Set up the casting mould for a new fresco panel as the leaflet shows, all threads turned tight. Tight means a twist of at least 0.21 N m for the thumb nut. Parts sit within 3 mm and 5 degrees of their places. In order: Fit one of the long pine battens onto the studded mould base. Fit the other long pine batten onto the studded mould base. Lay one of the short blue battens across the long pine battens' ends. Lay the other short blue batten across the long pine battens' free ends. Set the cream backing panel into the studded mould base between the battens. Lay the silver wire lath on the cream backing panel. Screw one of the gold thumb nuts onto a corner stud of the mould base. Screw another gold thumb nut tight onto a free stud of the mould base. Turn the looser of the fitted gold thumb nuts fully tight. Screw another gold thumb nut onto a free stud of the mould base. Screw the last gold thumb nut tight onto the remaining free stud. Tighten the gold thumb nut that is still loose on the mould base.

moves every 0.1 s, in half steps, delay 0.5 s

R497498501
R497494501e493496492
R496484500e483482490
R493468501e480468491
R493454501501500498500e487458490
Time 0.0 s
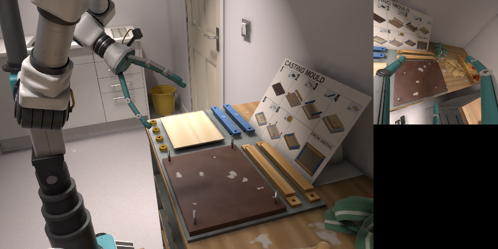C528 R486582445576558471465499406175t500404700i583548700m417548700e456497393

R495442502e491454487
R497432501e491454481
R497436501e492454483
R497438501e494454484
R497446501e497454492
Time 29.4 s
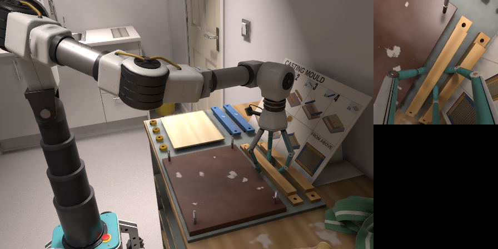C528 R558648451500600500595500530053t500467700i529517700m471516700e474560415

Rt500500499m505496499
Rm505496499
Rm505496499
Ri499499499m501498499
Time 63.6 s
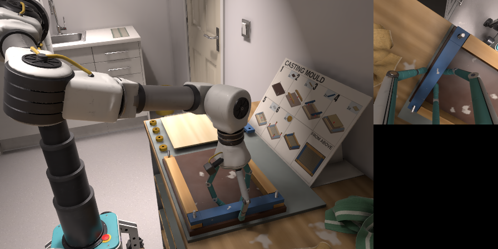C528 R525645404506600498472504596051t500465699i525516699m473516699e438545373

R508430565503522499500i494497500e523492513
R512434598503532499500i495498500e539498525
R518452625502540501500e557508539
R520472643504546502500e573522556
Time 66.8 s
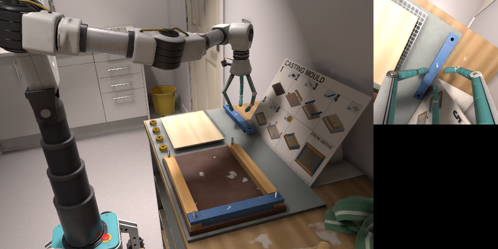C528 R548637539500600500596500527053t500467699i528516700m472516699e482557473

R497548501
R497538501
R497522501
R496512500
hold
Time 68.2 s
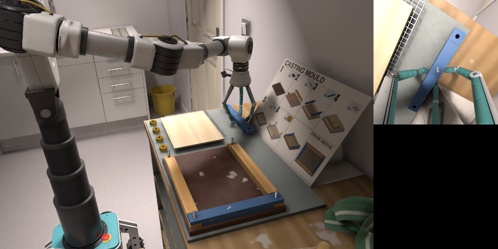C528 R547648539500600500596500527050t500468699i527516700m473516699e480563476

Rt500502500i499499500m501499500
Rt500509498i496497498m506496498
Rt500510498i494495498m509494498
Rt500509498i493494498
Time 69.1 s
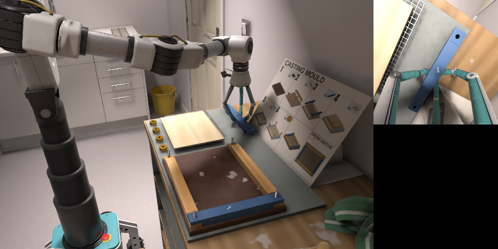C528 R547648538500600500596500527035t500474699i519513699m481513699e480563476

hold
hold
Ri499493499m500493499
R496496500
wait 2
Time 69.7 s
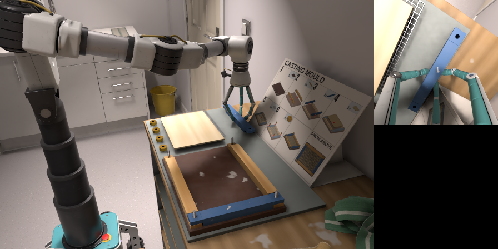C528 R547648538500600500596500527034t500473699i518512699m482512699e480563476

hold
R496484500
R496468498
R493438492500506500500
R485416480502514501500e520468447
R471408454502530501500
R455414426500548500500
R437440397499566502500
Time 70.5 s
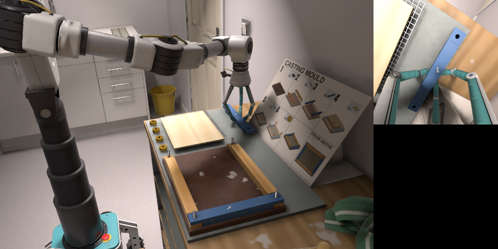C528 R547648538500600500596500527034t500473699i518512699m481511699e480563476

R427462381499580502500
R419484368499588502500e476522342
R417492365499590502500e464520343
R415496364499592502500e454516347
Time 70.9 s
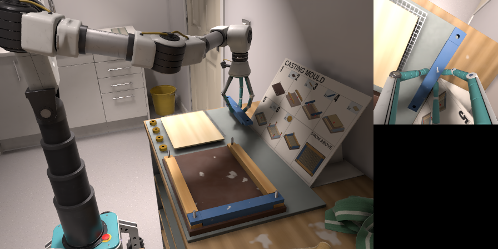C528 R546636536500600501598500520034t500473699i518512699m481511699e483558467

R415498364501592503500e444514353
R416498367499592502500e436506361
R419502370499588502500
R425506380499582502500
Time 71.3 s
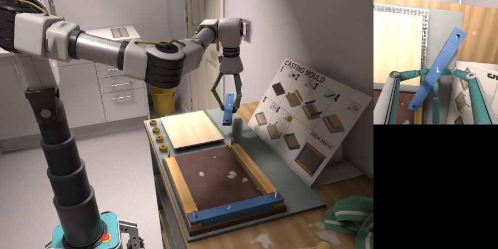C528 R534628517501600500597499477034t500473699i518512699m481511699e482560440

R434512395499572502500
R450514422499554502500
R466512449499536502500
R482506476499520502500
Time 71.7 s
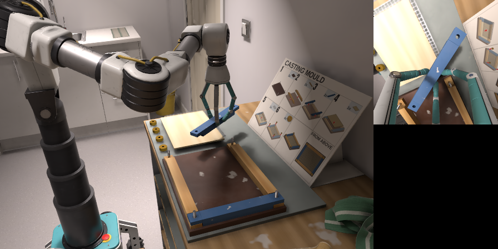C528 R520628493501600501572500430034t500473699i518512699m481511699e473563414

R491502491499508502500
hold
hold
hold
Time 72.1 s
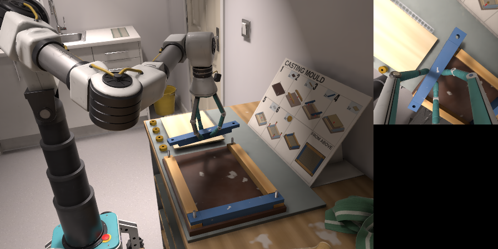C528 R509630474501600500535500406034t500473699i518512699m481511699e461562396

hold
hold
R498498504
hold
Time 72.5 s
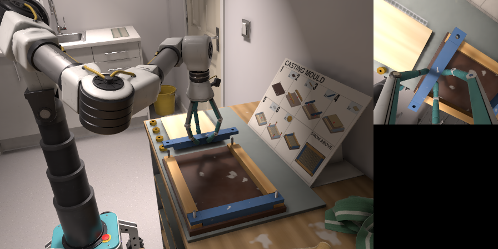C528 R506631470500600500527500404034t500473699i518512699m481511699e458562393

hold
R499496502
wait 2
R497500501
R497502501
R497506501502500501500
R497510501
R497512501501500503500
R497514501
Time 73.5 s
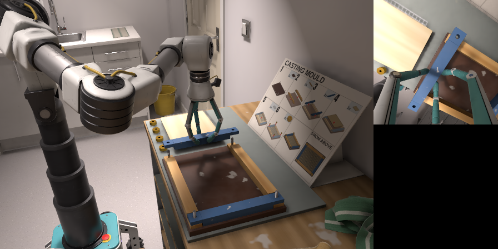C528 R507632471500600500527500404034t500473699i518512699m481511699e459562393

R497514501
R497514501
R497512501
R497510501
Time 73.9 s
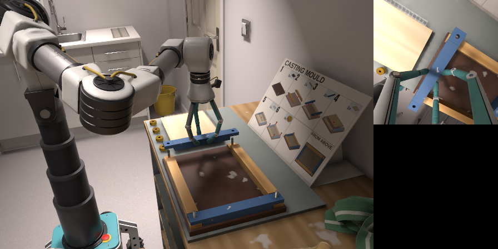C528 R507633471499600501527501404034t500473699i518512699m481511699e458562393

R497506501
R497502501
hold
hold
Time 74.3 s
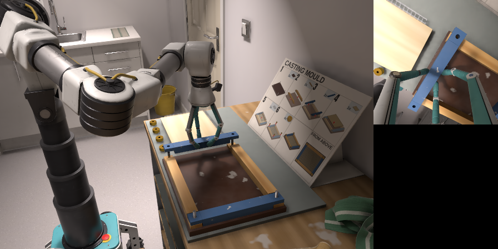C528 R507636470498600501527501404034t500473699i518512699m481511699e458563393

R497502501
R497510501
R497520501
R497526501
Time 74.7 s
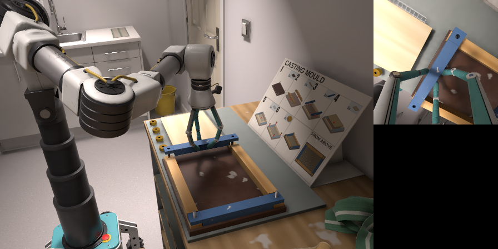C528 R507638470498600501527501404034t500473699i518512699m481511699e458564393

R497526503
R497520503
R497514503
hold
hold
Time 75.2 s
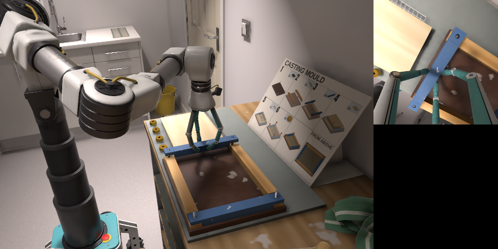C528 R507639470498600501527501404034t500473699i518512699m481511699e458565393

hold
R497498503t500507498i500495499m500496499
R496498505t500502500i500498500m500499500
R495498506t500499500i501500500m499500500
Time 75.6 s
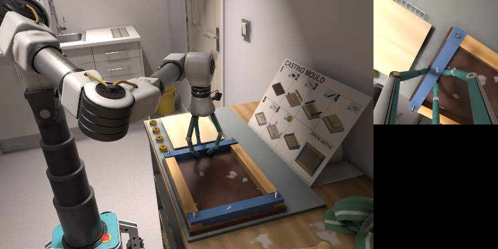C528 R507644470498600501527501404034t500473699i518511699m481511699e457566394

Rt500499500i501501500m499500500
Rt500498500i502500500m498500500
Rt500497500i503500500m497500500
Rt500494500i507503500m492503500
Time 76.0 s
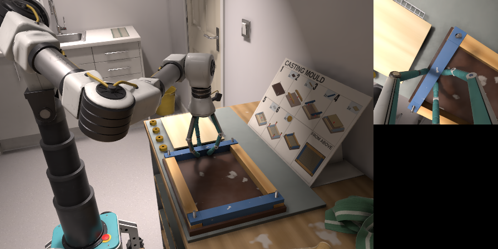C528 R507644471498600501527501404034t500473699i518512699m481511698e457566394

Rt500491500i514506500m487506500
Rt500495500i513506500m488506500
Ri506502501m494503501
R499494502m499500501
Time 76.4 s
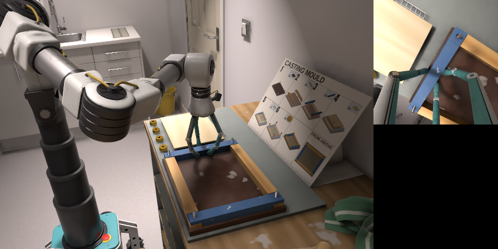C528 R506644471498600501527501404038t500471699i519514699m480513699e457567394

R497484501
R496470505501496498500m501499500
R490450517503486493500e501478489
R483434536504474486500t500503500i497498500m503499500e502476490
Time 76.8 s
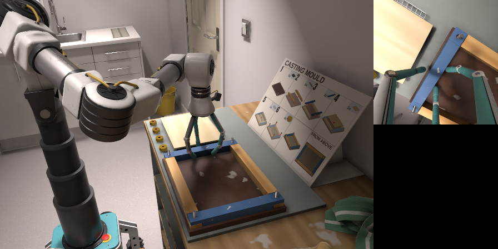C528 R506644471498600501527501404063t500463699i533520699m467519699e457567394

R472428560503456475500t500508500i492496500m507496500e506480496
R463432580503440464500t500512500i489494500m511494500
R458450597499430458500t500512500i489494500m511494500
R459464604498426453500t500503499i495497499m504497499
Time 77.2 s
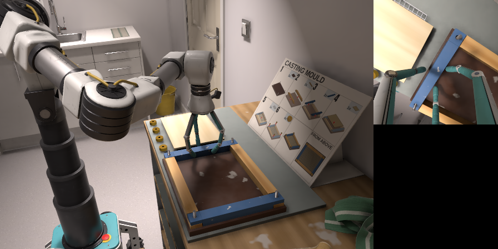C528 R506641471499600501528501404062t500463699i533519700m467519700e457566394

R460482607491424452500t500513496i483490494m516491495
R462494608488426450500t500503500i498499500m503498500
R462504608482428448500t500507499i491495498m509495498e524544564
R462512608478430446500t500496502i506504502m495503502e526544573
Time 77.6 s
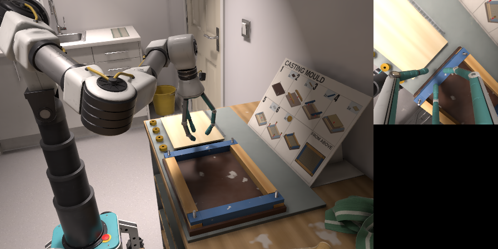C528 R503630482514599505553497415041t500474700i524514700m476514700e459563394

R456522605472432445500i505503501
R452534604470436445500i506503502
R446546598468440446500i502501501m498501501
R447552592467446447500e510548597
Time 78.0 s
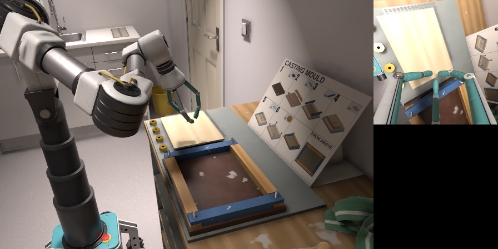C528 R499627500538592511580473446020t500482698i513508698m486508698e462569402

R453544573472458456500e510534584
R467532553479472468500
R483518527488484483500
R491506511494494493500
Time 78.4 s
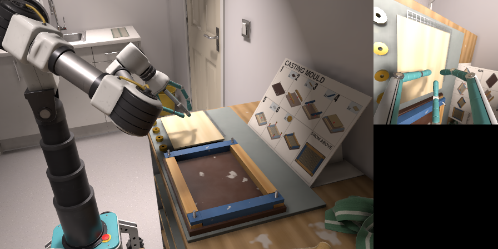C528 R493630519560578516580442487027t500480699i518510699m483510699e467578417

R497500503
R497498501
hold
B499500500
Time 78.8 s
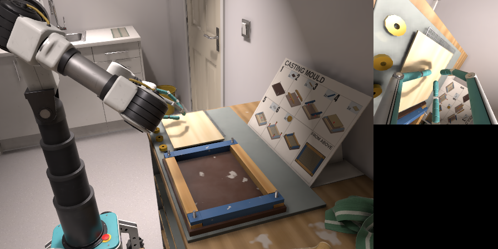C528 R487637531573565520563424515028t500480699i518510699m482510699e469585433

B492495500
B479487500
B466479501
B459474501
B460474501
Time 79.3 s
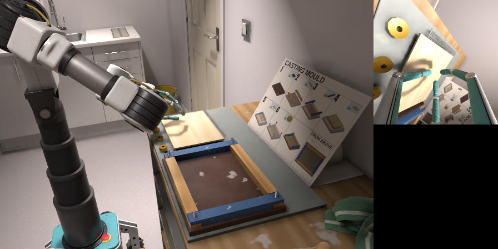C528 R487638532574564521562423517028t500480699i518510699m482510699e469586435

B468480500
B482490500
hold
hold
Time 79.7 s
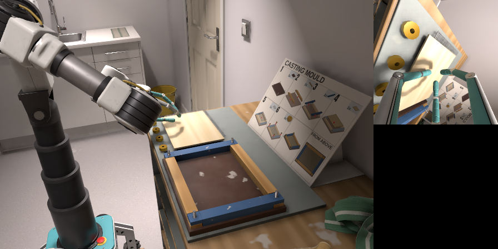C528 R481638527574565520562424518028t500480699i518510699m482510699e463586428

hold
hold
hold
hold
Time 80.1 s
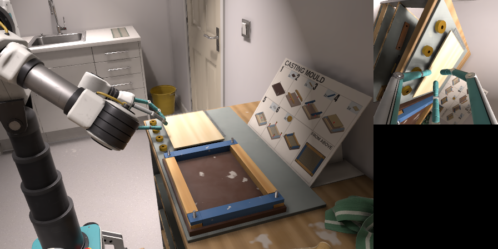C528 R470637512574564521562423517028t500480699i518510699m482510699e453586416

hold
hold
hold
hold
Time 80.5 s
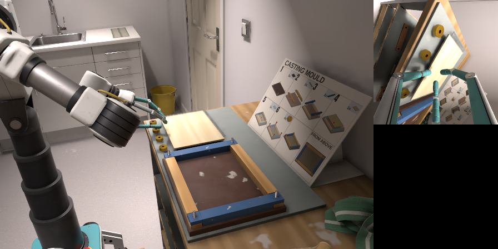C528 R470637516574564521562423518028t500480699i518510699m482510699e453586419

R501508503
R504520502
R508534502
R512540503
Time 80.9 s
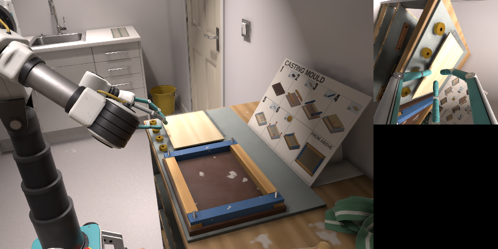C528 R470637514574564521562423517028t500480699i518510699m482510699e453586417

R515536505
R519528507e501496494
R523518508e506490496
R528508511
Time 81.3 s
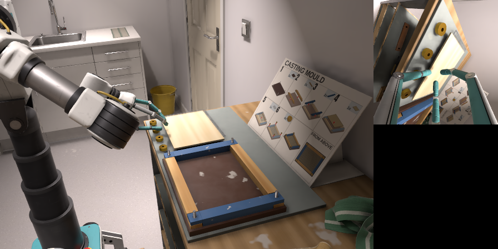C528 R471640514574564521562424517028t500480699i518510699m482510699e453586417

R526502510
R523496508t500502500i498499500m502499500
R511490505t500504500i496498500m504497500
R505484504t500504500i496498500m504497500
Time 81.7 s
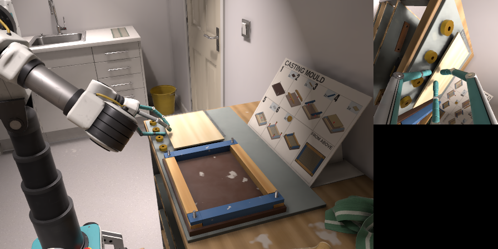C528 R474646515574564521562423517028t500480699i518510699m482510699e451588417

R499474502500498500500t500499500i496498500m504497500
R499464502499498502500i496497500m505497500
R501456503498500504500i496497500e514476493
R503450503498500504500i496497500m505498500e516472499
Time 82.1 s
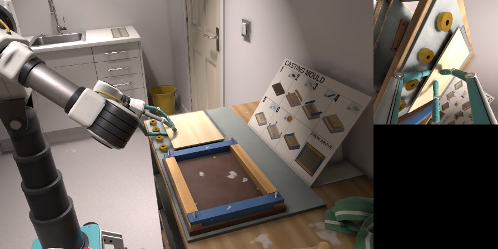C528 R479647516574564521562424517026t500480699i517510699m483510699e453586417

R506448505498500504500i496498500m505498500e516470499
R509448504498500504500i496498500m505497500e515472496
R509452504498500504500i496498500m504497500
R507460503i496498500m504498500
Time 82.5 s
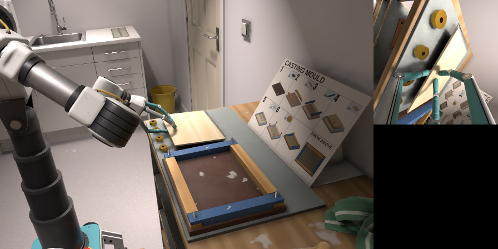C528 R479642516573565521562424518018t500479700i511506699m489506700e453585416

R505474504499500502500t500503499i497499499m503498499
R501486503t500508498i491496496m509495496
Rt500513496i485492493m515492492
Rt500513496i483492492m517492491
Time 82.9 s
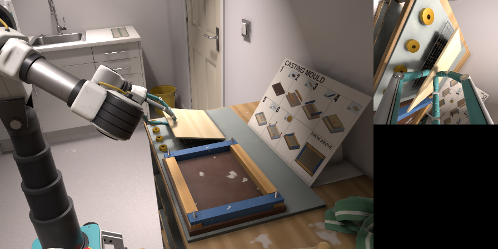C528 R481634517571567521564426518010t500479700i507504699m495503700e456580417

Rt500512496i483492492m518491491
Rt500512496
Rm517491492
hold
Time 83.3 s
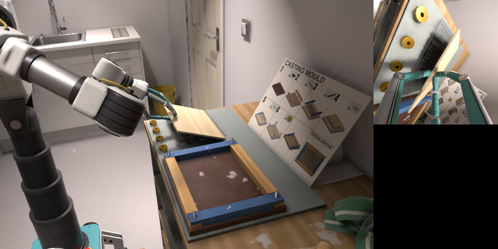C528 R482630517571568520565426519005t500483699i505501699m496501699e457578417

R498500499
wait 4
R501490503t500515495i479490490m521489490
R507478503499500502500t500516494m522489489
R521458507498500504500
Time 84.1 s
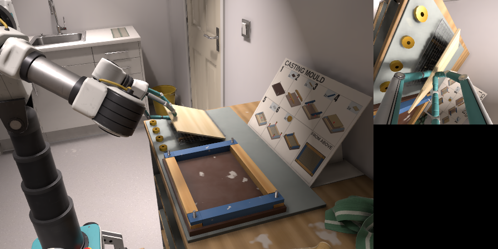C528 R482631517571568520565426519003t500484698i504501699m497501699e457578416

R536440512497500505500i478489490m522488489e521456498
R557422520498500508500t500515495e528440502
R572410524498500510500e531430505
R584408528498500510500e528430506
R585410526497500507500e524432509
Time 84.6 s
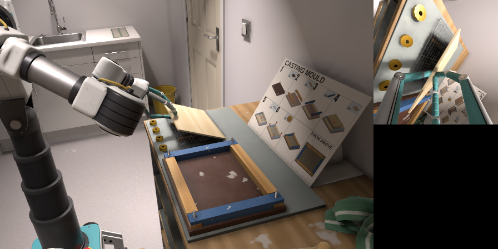C528 R483629517571568520565427519003t500484698i504501699m497501699e458577416

R571412513497500505500e520438500
R555414495498500504500e513444482
R538420460i479489489e502452453
R526430428e489460423
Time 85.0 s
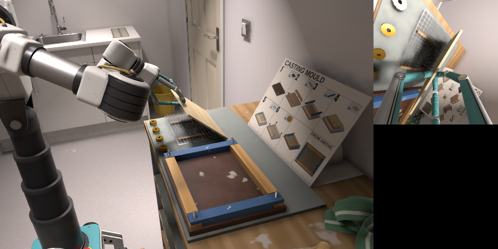C528 R493616520567571519569430520001t500486697i504500699m497500699e462569417

R520450399e474470393
R522468380e460476376
R524482370e447480366
R526492367e436482365
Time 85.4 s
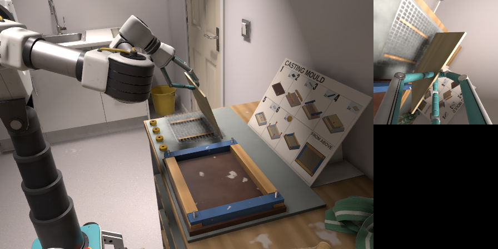C528 R505602521564574518571433521001t500488697i504501699m496501699e465558418

R525496364e426484369
R525498364e417480374
R525496364e410476380
R527496365e406472389
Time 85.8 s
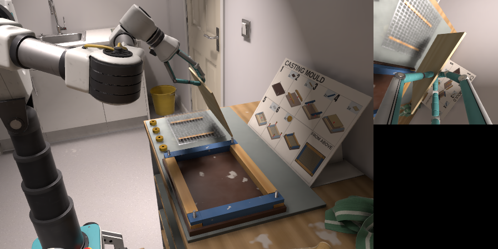C528 R510594504564574519571433520001t500488697i504501699m496501699e462552403

R527496365e402472398
R526498367500502500500e401470408
R523496372e406466422
R520496384
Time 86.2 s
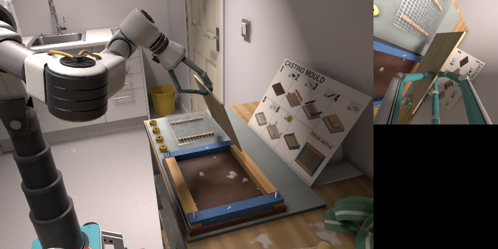C528 R514594480564574519571433520001t500488697i504501699m496501699e451549381

R517496411
R510496439
R505496469
R501496487
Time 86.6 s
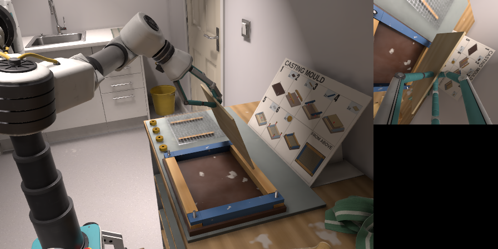C528 R519594456564574519572433520001t500488697i504501699m496501699e435544363

hold
hold
hold
hold
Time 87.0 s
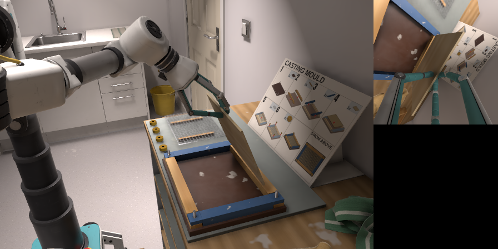C528 R522594441564574518572433520001t500488697i504501699m496501699e423540355

hold
R496494505
hold
hold
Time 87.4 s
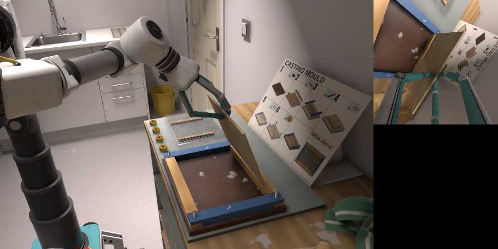C528 R522594440564574518572433520001t500488697i504501699m496501699e422540354

hold
hold
R497498501
R499500502498500499500
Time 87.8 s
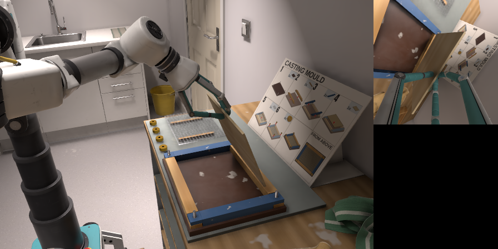C528 R522594440564574518572433520001t500488697i504501699m496501699e422540354

R499506502
R501512503
R499524502
R497534501
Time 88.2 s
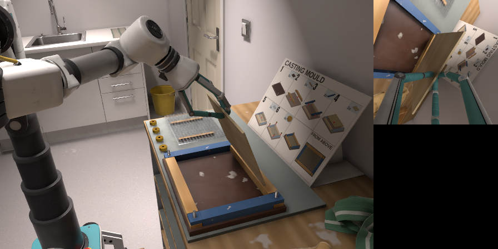C528 R522594440564574518572433520001t500488697i504501699m496501699e422540354

R493544501
R486550498
R464554492
R441558484
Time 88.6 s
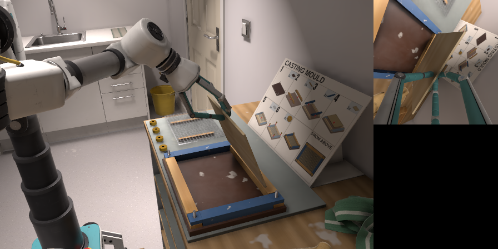C528 R523596440564574518572433520001t500488697i504501699m496501699e422540354

R420564479
R412574477500502500500
R417592480
R429596483
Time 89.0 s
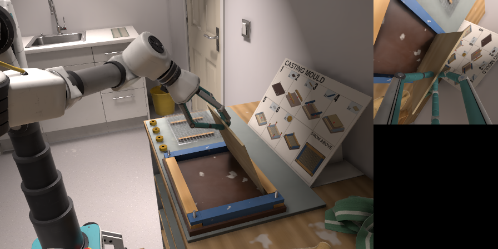C528 R522604440564574518572433520001t500488697i504501699m496501699e422542354

R441594484
R454588490502500501500
R470568493
R481546498
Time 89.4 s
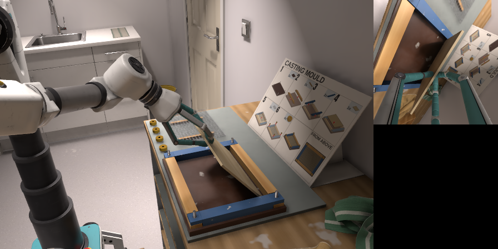C528 R509615436565574517571433520001t500487697i504501699m496501699e415542351

hold
R495508502
hold
hold
